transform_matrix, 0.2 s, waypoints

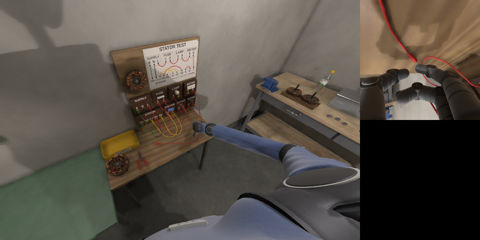R 815 -459 56, 60 -40 -70, 74 61 29, 1, tips 0 -37 170, 15 -2 169, -15 -25 120. Base. Head -20 45. Camera 132 -36 931, 66 -23 -72, -34 -94 0
matrix: -0.308 0.741 0.596 0.815 0.690 0.605 -0.396 -0.459 -0.655 0.289 -0.698 0.056; gripper: 0.001; thumb: 0.000 -0.037 0.170; index: 0.015 -0.002 0.169; middle: -0.015 -0.025 0.120
base: 0.000 0.000 0.000
head: -0.342 0.792

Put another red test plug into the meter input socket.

matrix: -0.308 0.741 0.596 0.815 0.690 0.606 -0.396 -0.459 -0.655 0.289 -0.698 0.043; gripper: 0.000
